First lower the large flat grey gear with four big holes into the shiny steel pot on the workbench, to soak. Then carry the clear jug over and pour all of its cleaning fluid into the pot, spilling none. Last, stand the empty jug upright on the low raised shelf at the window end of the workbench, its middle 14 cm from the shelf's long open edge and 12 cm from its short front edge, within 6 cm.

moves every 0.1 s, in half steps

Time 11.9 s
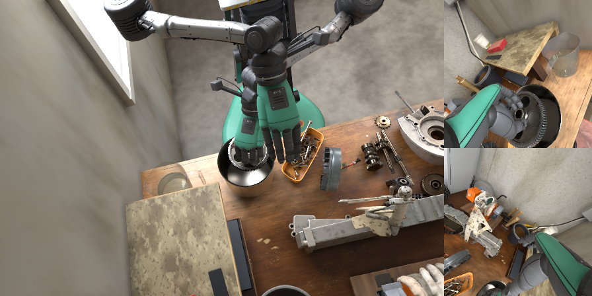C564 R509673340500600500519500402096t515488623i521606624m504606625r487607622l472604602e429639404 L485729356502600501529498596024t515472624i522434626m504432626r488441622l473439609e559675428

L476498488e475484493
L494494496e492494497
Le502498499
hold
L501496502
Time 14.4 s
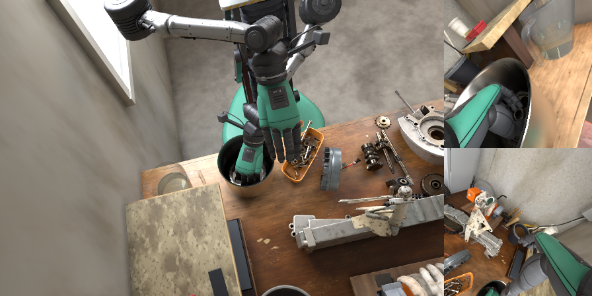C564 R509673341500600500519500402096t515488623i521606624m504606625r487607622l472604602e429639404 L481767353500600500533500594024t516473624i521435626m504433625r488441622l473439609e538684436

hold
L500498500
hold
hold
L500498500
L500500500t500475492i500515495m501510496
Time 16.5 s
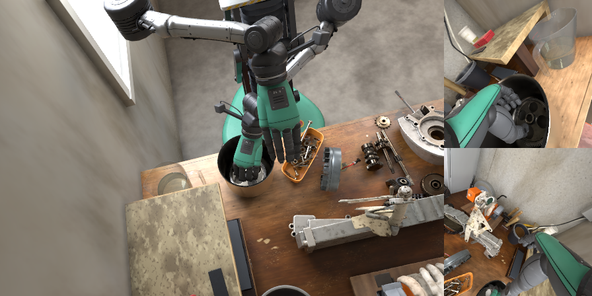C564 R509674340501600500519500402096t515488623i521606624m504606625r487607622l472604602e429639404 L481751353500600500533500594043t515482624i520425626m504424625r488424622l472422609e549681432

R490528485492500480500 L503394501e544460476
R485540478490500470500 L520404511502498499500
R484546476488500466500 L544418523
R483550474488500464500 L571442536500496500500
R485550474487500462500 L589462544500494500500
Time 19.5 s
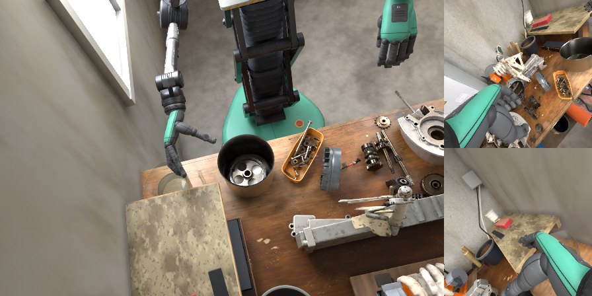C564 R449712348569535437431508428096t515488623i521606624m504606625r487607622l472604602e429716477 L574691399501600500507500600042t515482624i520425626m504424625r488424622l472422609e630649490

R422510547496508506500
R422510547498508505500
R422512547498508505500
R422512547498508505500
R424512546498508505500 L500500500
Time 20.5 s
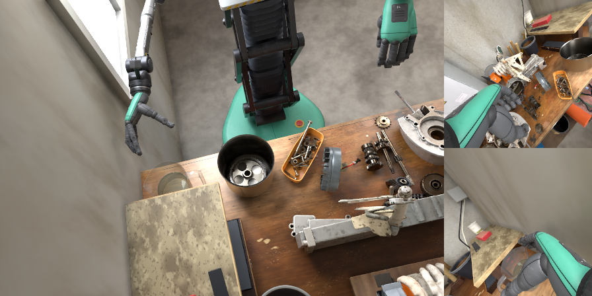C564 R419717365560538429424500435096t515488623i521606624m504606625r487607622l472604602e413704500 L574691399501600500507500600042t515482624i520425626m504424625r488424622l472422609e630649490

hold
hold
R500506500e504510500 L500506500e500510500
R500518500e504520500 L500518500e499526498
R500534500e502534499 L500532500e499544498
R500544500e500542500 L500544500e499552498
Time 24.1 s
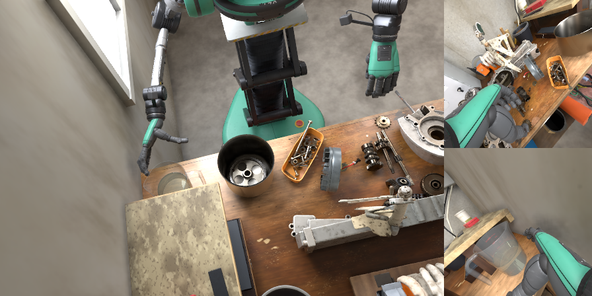C564 R420752362561536429424500435096t515467609i521627609m504627611r487626608l471620589e414739498 L574726399500600500507500600042t515482624i520425626m504424625r488424622l472422609e630689489

R508510456493500494500t500502502i500498501m500499500r500499501
R508512456493500494500t500509505i500494504m500496502l500501499
R509512458493500494500t500502502i500498502m500497502
R508510460494500496500t500504503i500499501m500499501
R508510462494502496500t500495497i500502499m500501500
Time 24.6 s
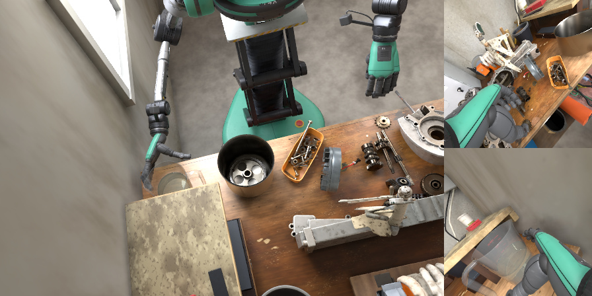C564 R422755351562528427424500435096t515472613i521624612m504625612r487626609l471621588e415743487 L574726399500600500508500600042t515482624i520425626m504424625r488424622l472422609e630689489

R507510463496502495500t500499500i500499501m500500501
R505510465496502495500t500497498i500501500
R506510467497502497500t500499500
R505510470495502498500
R505506474
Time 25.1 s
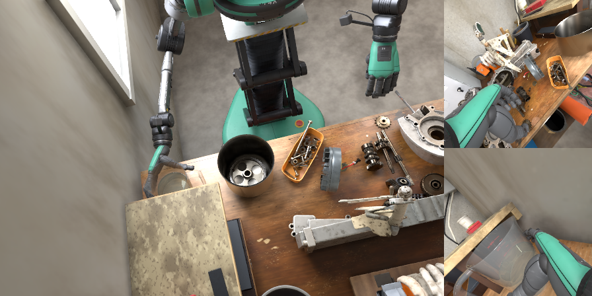C564 R423757342562523425423500436096t515469612i521625612m504625613r487626609l471621588e417746478 L574726399500600500507500600042t515482624i520425626m504424625r488424622l472422609e630689489

R503504486499500498500i500499500
R500500496
hold
hold
Rt500504502i500497502m500495503r500496503l501496504
Rt500506503i500496503m500494504r500495504l501495505
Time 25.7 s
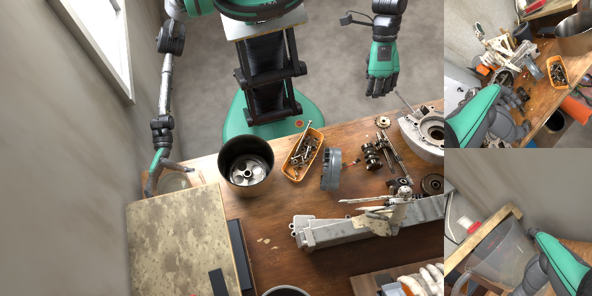C564 R424757341562523425423500436096t515470613i521622613m504622615r487624611l471619591e417747476 L574726399500600500507500600042t515482624i520425626m504424625r488424622l472422609e630689489

Rt500505503i500497503m500495504r500495504
Rt500502502i500497503m500496504r500495504l500496504
Rt500496497i500496503m500495503r500495504l500496504
Rt500495497i501500500m500494504r500495504l500495504
Ri500501499m500494503r500494504l500495504
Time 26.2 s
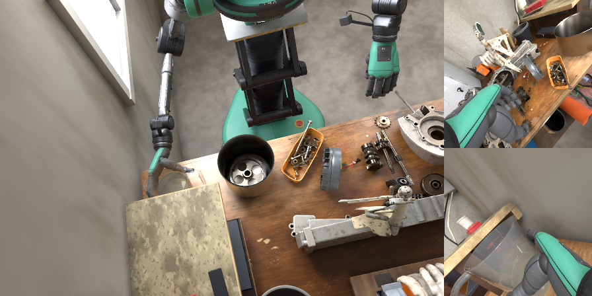C564 R423757341562523425423500436096t515469612i521620616m504614621r488616617l472612597e417747476 L574726399500600500508500600042t515482624i520425626m504424625r488424622l472422609e630689488

Rt500499499m500495503r500493504l500496503 L500500500
Rt500499499m500495503r500493503l500495503
Rm500495502r500494503l500495504
Rm500495502r500495502l500496503
Rm500495501r500495501l500497502
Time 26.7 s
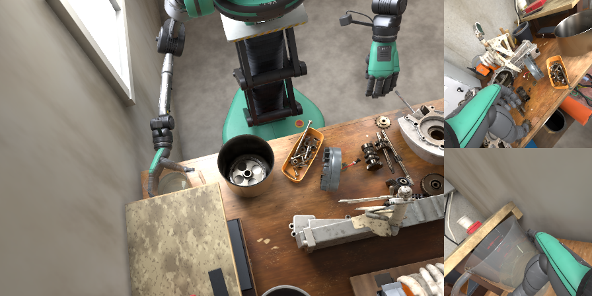C564 R423757341562523425423500436096t515468611i521621615m504607625r488607622l472605602e417747476 L574726399500600500507500600042t515482624i520425626m504424625r488424622l472422609e630689488

Rt500502501i500499501m500501500r500502499l500502499
Rt500511506i500493503m500497500
Rt500521511i500488505m500494501
Rt501525510i500486505m500491501r500498501
Rt501519506m500492501r500497501
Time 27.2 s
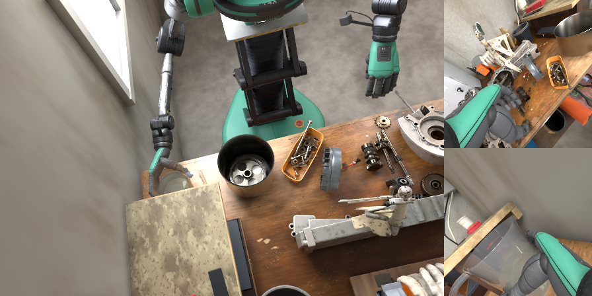C564 R424757341562523425423500436096t514485621i521611619m504604625r488608621l471607601e417747476 L574726399500600500508500600042t515482624i520425626m504424625r488424622l472422609e630689488

Rt502522504i499485506m500484500r500495501l501495503
R500498504t501521504m500483500r500495501l501494503
R498494522500500500500t501521504i499485506r500495501
R496484538r500496501l500498501
R496458543
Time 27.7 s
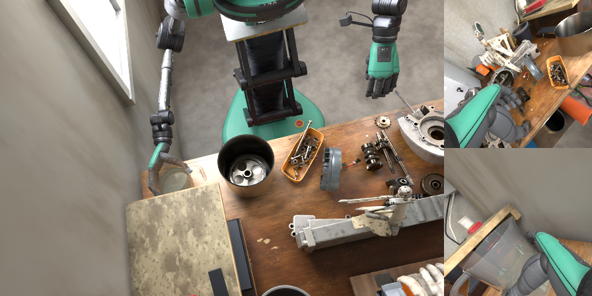C564 R423756346562523425423500436096t513485621i520611620m503603625r487603622l472601604e417746481 L574727399500600501507499600042t515482624i520425626m504424625r488424622l472422609e630689488

R497432536
R500408522
R504398509t504521504
R505394507
R509398507499498498500
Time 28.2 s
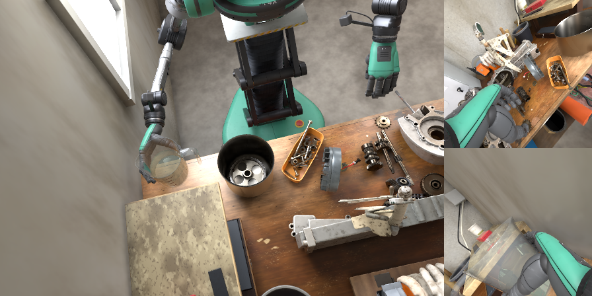C564 R424732350562523425423500436096t513485621i520611620m502602625r487603622l472601604e418746484 L574726399500600500507499600042t515482624i520425626m504424625r488424622l472422609e630689488

R524404512499492498500
R542416520499486498500
R562436525499480496500
R577460530500476494500
R585482530501472493500t504520504i500485505m502484501r500497501
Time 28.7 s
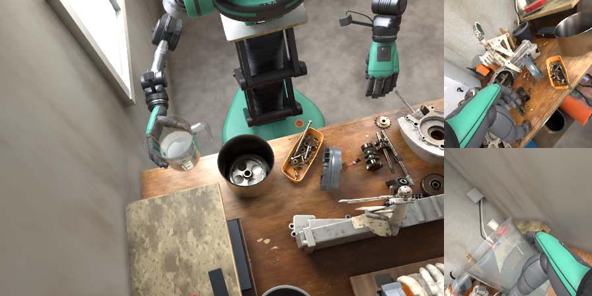C564 R439716357574521436434503425096t514485621i520611620m502602625r487603622l472601604e414744482 L574726399500600500508500600042t515482624i520425626m504424625r488424622l472422609e630689488

R588496531502470495500
R590500531500470496500
R591500532500470494500
R590500531500470494500
R590500531500470496500
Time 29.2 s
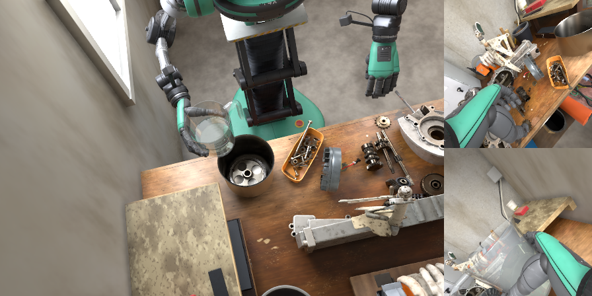C564 R464717366589517459457506410096t514485621i520611620m503602626r487602623l472601604e409741483 L574726399500600500507500600042t515482624i520425626m504424625r488424622l472422609e630689488

R590500531502470495500
R590500531501470493500
R590500531501470493500t503519503i499486504
R587500530503472492500
R583498529509474490500
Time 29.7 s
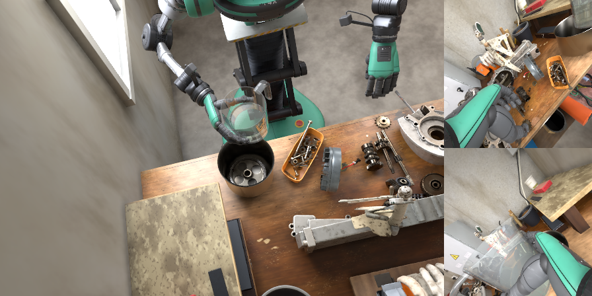C564 R488717375598511484483511402096t515485621i519610620m503602626r487602623l472601604e406740477 L574726399500600500507500600042t515482624i520425626m504424625r488424622l472422609e630689488

R572500529517480484500
R555500525525488481500
R541498522529494480500t501518503m503484500
R530496520529498482500
R524496516529500482500t500516502m502482500r500496501
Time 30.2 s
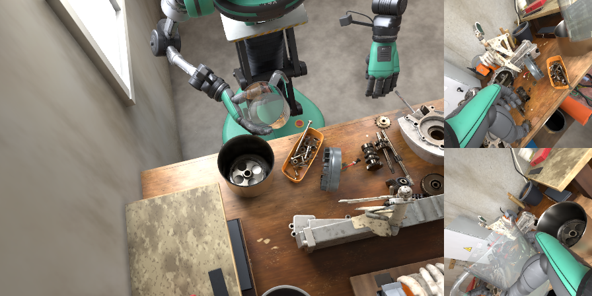C564 R500717381600497493494535407096t516487622i519612619m503603626r487603622l472601604e413745474 L574726399500600500508500600042t515482624i520425626m504424625r488424622l472422609e630689488

R519496514524500486500
R513498510516500491500
R506498504507500495500t499515502i501485505m502481500r500495501
hold
hold
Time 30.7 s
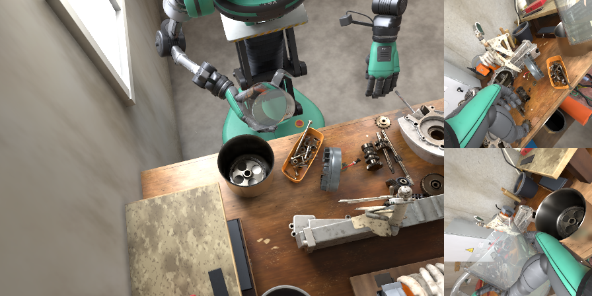C564 R503717383599492492497545411096t515487622i520612619m503604626r487603622l472601604e417747475 L574726399500600500508500600042t515482624i520425626m504424625r488424622l472422609e630689488

R500500504509498496500
R500504506518498491500
R500506506522498489500
R500506504522498489500
R501504504520498490500t499515502i500486505r500494501
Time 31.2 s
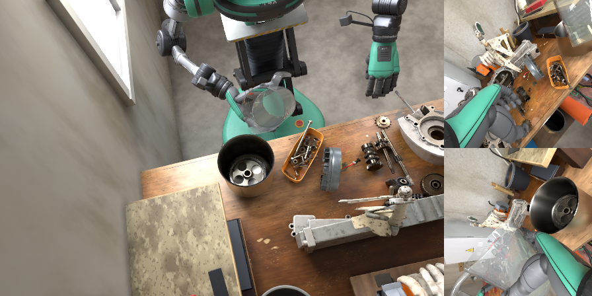C564 R503718384599485492502559419096t515487622i520612619m503604625r487604622l472601604e417747476 L574726399500600500507500600042t515482624i520425626m504424625r488424622l472422609e630689488

R501502502517498489500
R501502502515498490500
R501502502516500491500e512506504
R501500502514500492500m503479501r500493502
R501498502512500493500
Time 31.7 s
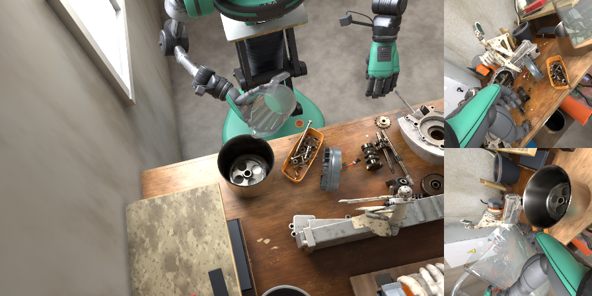C564 R503719384597478490508569428096t515487622i520613619m503604626r487604622l472601604e420748477 L574727399500600500507500600042t515482624i520425626m504424625r488424622l472422609e630689488

R500500500512500493500
R500498500512500493500
R500498500510500494500
R500498500510500494500
R498498501512500493500
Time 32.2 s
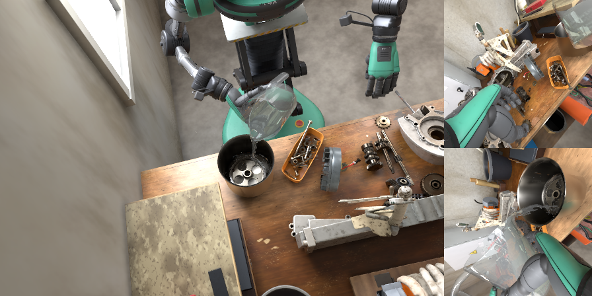C564 R503719383596473487513576436096t515487622i520613619m504604626r487604623l472601604e421748477 L574726399500600500507500600042t515482624i520425626m504424625r488424622l472422609e630689488

R498496501510500494500
R499496498510500494500
R499496498510500494500
R499496498510500494500
R499494498510500494500
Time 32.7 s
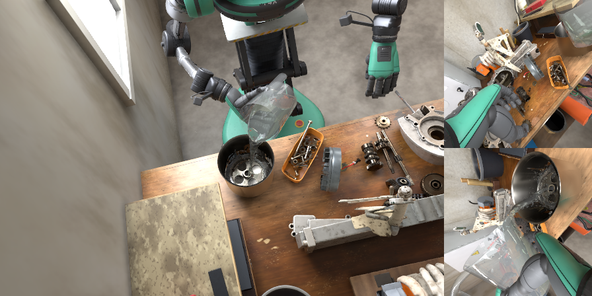C564 R502719383594469484517581444096t516487622i520613619m504604626r487604623l472601604e422749476 L574726399500600500508500600042t515482624i520425626m504424625r488424622l472422609e630689488

R499494498512500493500
R497494499511500491500
R497496499510500492500
R499496498510500494500t497515502
R499496496512500493500
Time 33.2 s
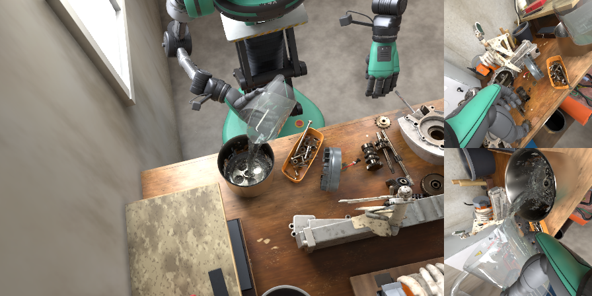C564 R502718382591464481523585452096t516487622i520613619m504604626r487603623l472601604e423749475 L574726399500600500508500600042t515482624i520425626m504424625r488424622l472422609e630689488

R499496496514500492500
R498496494514500492500
R496494495514500492500
R496494495514500492500t496516502i500486506
R496494495513500490500
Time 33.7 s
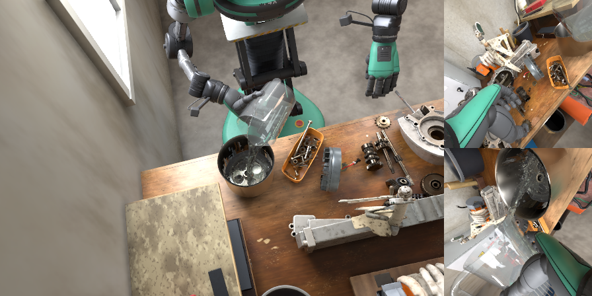C564 R501717380589460476530588464096t516487622i520616618m504604626r487604623l472601604e424750474 L574726399500600500508500600042t515482624i520425626m504424625r488424622l472422609e630689488

R495494493513500490500
R495494493516500491500e512504493
R494494491516500491500e512504493
R496494491517500489500t495515502r500494502e509504490
R494492490519500488500
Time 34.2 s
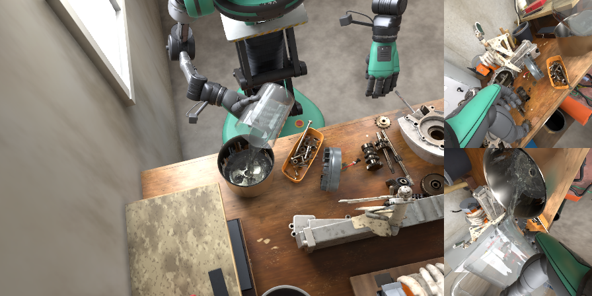C564 R499716378585456469538590478096t517486622i520617618m504605626r488604623l472601604e426750472 L574727399500600500507500600042t515482624i520425626m504424625r488424622l472422609e630689488

R493490488519500488500
R493488488519500488500
R493488488519500488500
R493490488519500488500t494516502i500481507m501479501r500493501
R494490490515500490500
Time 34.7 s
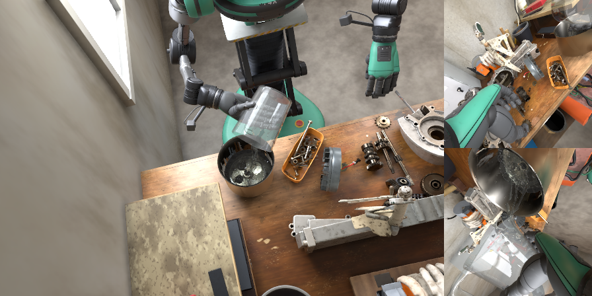C564 R497713374580453461548587493096t516487622i521616618m504605626r488604623l472601604e427751468 L574726399500600500508500600042t515482624i520425626m504424625r488424622l472422609e630689488

R495494493510500494500
Ri501483506m501479500
hold
hold
Ri500483506
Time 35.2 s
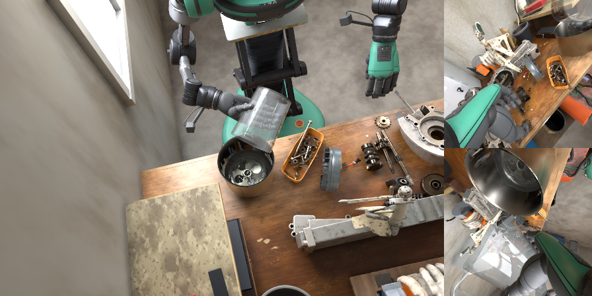C564 R496713373579453460550587496096t516487622i521615619m504605626r488604623l472601604e427751467 L574726399500600500507500600042t515482624i520425626m504424625r488424622l472422609e630689488

hold
hold
hold
hold
hold
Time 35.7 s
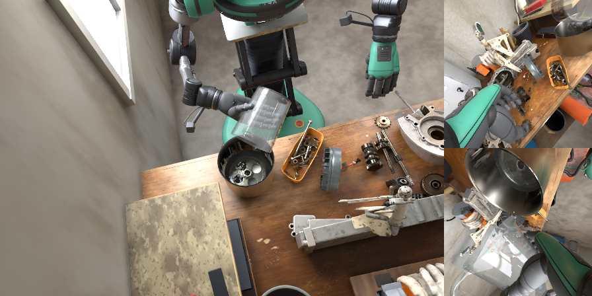C564 R496713373579453460550587496096t516486622i521615619m504605626r488604623l472601604e427751467 L574726399500600500507500600042t515482624i520425626m504424625r488424622l472422609e630689488

hold
hold
hold
hold
hold
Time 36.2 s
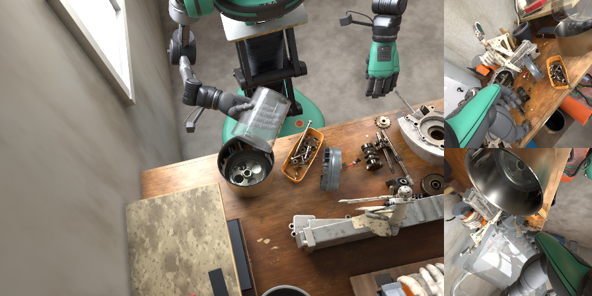C564 R496713373579453460550587496096t516486622i521615619m504605626r488604623l472601604e427751467 L574726399500600500507500600042t515482624i520425626m504424625r488424622l472422609e630689488

hold
hold
hold
hold
hold
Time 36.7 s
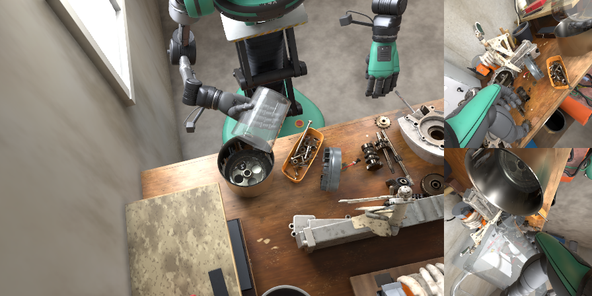C564 R496713373579453460550587496096t516486622i521615619m504605626r488604623l472601604e427751467 L574726399500600500507500600042t515482624i520425626m504424625r488424622l472422609e630689488

hold
R502500506490500506500
R506500509481500512500
R507500512474500517500
R508502514471500518500
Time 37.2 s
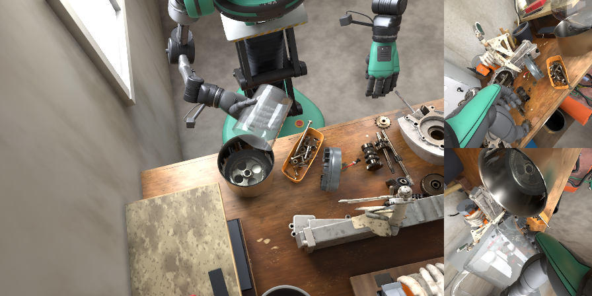C564 R498713376583455467541590483096t516486622i521615619m504605626r488604623l472601604e426751468 L574726399500600500507500600042t515482624i520425626m504424625r488424622l472422609e630689488

R508502514469500519500
R508502514469500519500
R508500514469500519500e496498512
R507500512469500519500
R503498507469502519500
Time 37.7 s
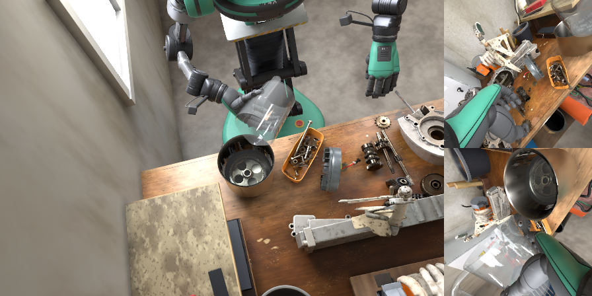C564 R500714379590463479526587457096t516486622i521615619m504605626r488604623l472601604e424750471 L574726399500600500508500600042t515482624i520425626m504424625r488424622l472422609e630689488

R498496501470504521500
R491492493470504523500
R485486484470504523500
R474482472472508522500t496516502i499482506
R464478458475510523500
